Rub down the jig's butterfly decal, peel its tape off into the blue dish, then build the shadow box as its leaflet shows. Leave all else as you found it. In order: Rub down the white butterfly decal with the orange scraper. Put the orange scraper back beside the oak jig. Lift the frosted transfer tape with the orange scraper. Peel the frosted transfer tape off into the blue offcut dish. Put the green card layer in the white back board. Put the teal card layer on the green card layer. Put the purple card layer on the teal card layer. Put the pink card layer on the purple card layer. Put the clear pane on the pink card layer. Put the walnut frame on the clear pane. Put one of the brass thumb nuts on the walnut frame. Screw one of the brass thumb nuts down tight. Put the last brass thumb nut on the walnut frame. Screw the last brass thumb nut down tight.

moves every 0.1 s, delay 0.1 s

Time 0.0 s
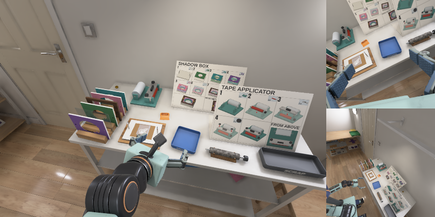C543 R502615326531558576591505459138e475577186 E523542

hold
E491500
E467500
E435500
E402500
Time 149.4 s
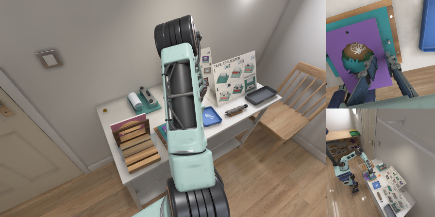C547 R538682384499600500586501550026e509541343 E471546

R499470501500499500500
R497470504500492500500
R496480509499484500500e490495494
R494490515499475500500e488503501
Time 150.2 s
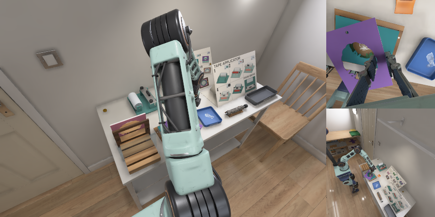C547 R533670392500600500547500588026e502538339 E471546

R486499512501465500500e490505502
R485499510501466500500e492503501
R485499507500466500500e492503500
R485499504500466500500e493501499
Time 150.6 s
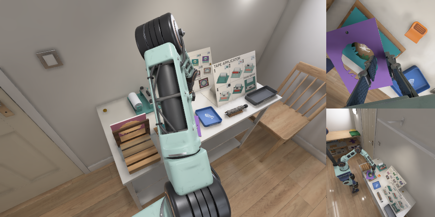C547 R526669397500600501496499600026e499540340 E471546

R487499503500469500500e498498499
R492500502500480500500
R498500500
hold
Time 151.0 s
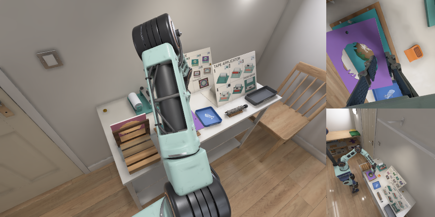C547 R522670398500600500460500591026e497540339 E471546

hold
R492502500500497500500
R483504501499494500500
R480504501499493500500
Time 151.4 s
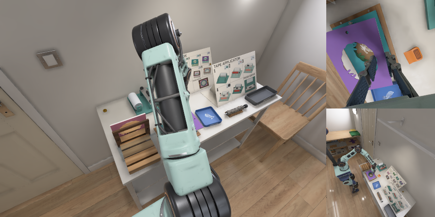C547 R519670398499600500457499590026e497540339 E471546

R482504501499494500500
R489504501500496500500
R496505501
R500505500
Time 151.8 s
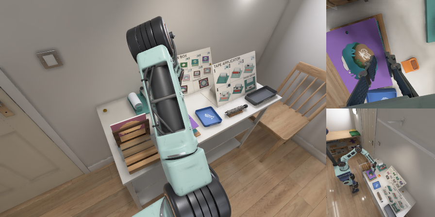C547 R513672399500600499450501587026e494541339 E471546

R500504500
R500503500
hold
hold
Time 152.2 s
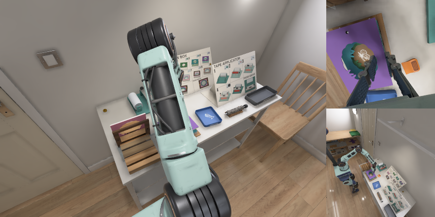C547 R513674399500600499450500587026e494542340 E471546

hold
R500507500
R500515500
R500519501
R500516501
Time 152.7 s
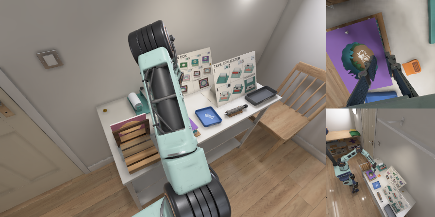C547 R513677399500600499450501587026e494544342 E471546

R500512500
R500506500500500500513
hold
hold
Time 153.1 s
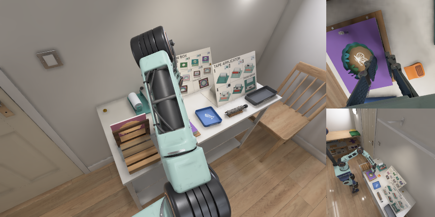C547 R513682399500600499450501587026e494548344 E471546

R500500500
hold
hold
R499480500500500501500
R497460499499500503496
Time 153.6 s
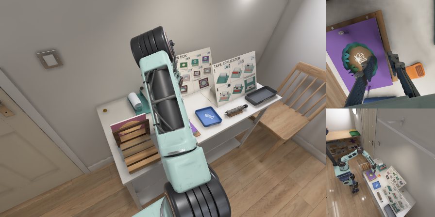C547 R513682399500600499450501587039e494548344 E471546

R488452498495501511500
R478455496489502520493
R473465496486502525500
R469474496485503528497
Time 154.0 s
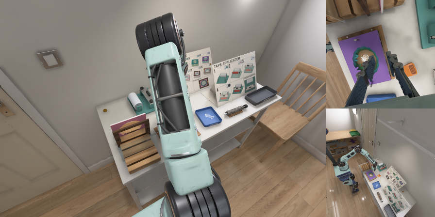C547 R508664398484598492452500588031e500539340 E471546

R467480496484502530500
R468483497484501530500
R465489496484501530500
R465495494486501527500
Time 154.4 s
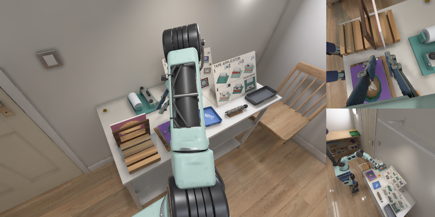C547 R494654396445579472454500589028e514548348 E471546

R477498496491501517500
hold
hold
hold
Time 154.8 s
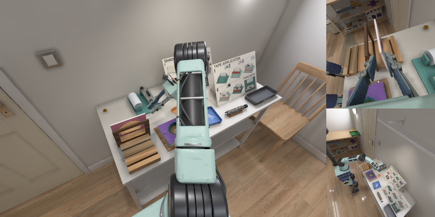C547 R484652395428558462455501589028e520558353 E471546

R500501500
hold
R495504497
R486512493
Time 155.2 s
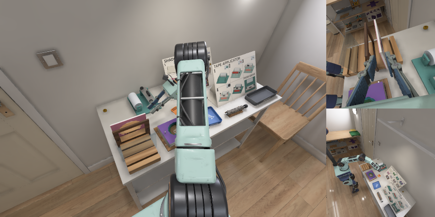C547 R484652395427558463455501589028e520558353 E471546

R479517490
R477518490
R483513492501500501500
R492506496
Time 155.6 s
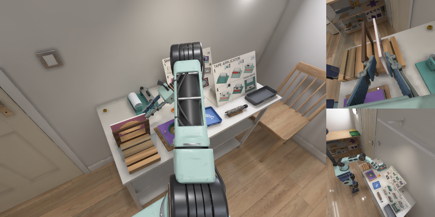C547 R476659391427558463455501589028e517559354 E471546

hold
hold
R500499500500500500472
hold
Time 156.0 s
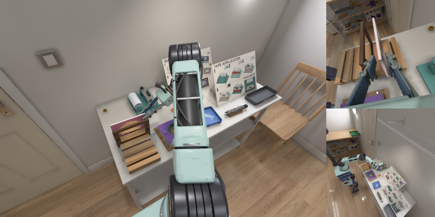C547 R474660390427557463455500589028e516559354 E471546

R500500500
hold
hold
hold
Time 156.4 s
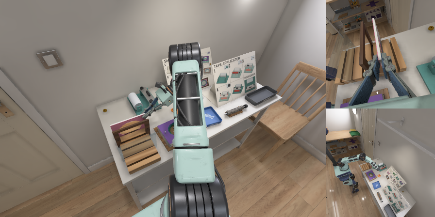C547 R474660390427557463455500589008e516559354 E471546

hold
hold
R500486500
R500470501499501500500
R503456502498503501500
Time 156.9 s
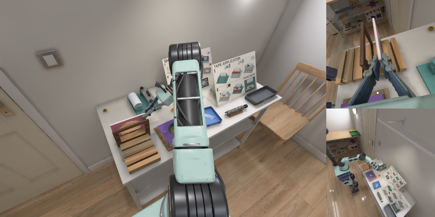C547 R474658390427557463455500589007e516557353 E471546

R507448504496506504500
R513446506494509507500
R518446507491512509500
R527450503486516510500
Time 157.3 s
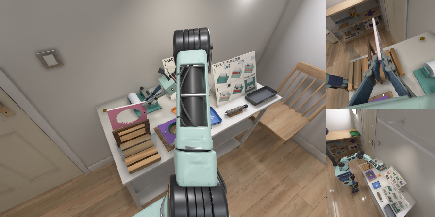C547 R477636392421552467463503593007e520546347 E471546

R535458497482518510500
R544478487477519510500
R549500479473518510500
R551515476471516509500e542517500
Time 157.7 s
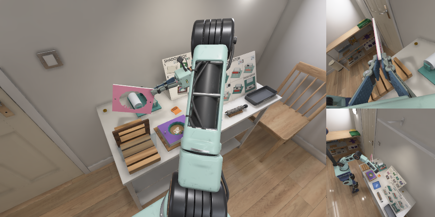C547 R492619390408534479487524596007e531541342 E471546

R550523477473514508500e551522497
R548527478474514507500e554524493
R547530478474514507500e556526489
R545531479475515508500e551529487
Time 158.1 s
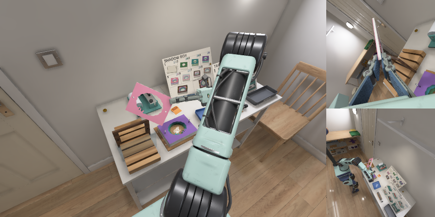C547 R514628380401515493504562578007e552549340 E471546

R544534481474516508500e549531483
R543537481473517509500e548536480
R540540483474517509500e544537477
R535544485475517509500
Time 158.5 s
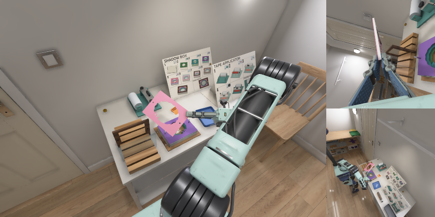C547 R534643372401503514509588546007e574564333 E471546

R531547487476515509500
R525551490478514508500
R519550492482512505500
R510531495490507502500
